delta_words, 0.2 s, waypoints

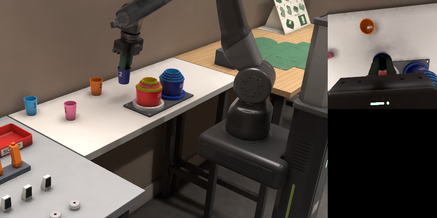R -111 558 1518, -13 99 10, 62 0 79, 18. Base. Camera 1478, 3 42 91, 100 -6 0

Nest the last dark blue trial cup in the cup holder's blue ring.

R right 43 up 31 away 12 tipaway 0 open 3 B500500500
